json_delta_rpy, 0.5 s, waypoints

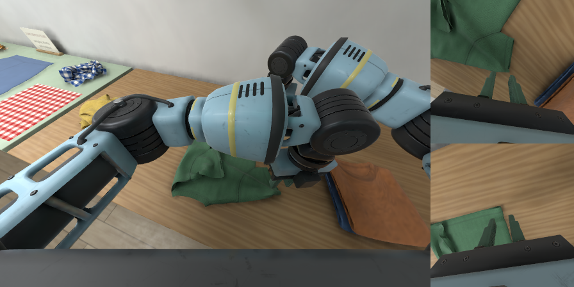R 651 -202 876, 24 -12 -96, -41 -91 1, 28. L 361 -167 877, 0 0 -100, 10 -99 0, 28. Base. Head 0 52. Camera 213 -1 1226, 62 0 -79, 0 -100 0

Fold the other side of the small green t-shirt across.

{"right": {"position": {"x": 0.1, "y": 0.6, "z": 0.1}}, "left": {"position": {"x": 0.1, "y": 0.6, "z": 0.1}}, "base": {"forward": 0.4, "left": -28.0, "turn_left": 2.9}, "head": {"pan": 0.2, "tilt": 0.0}}
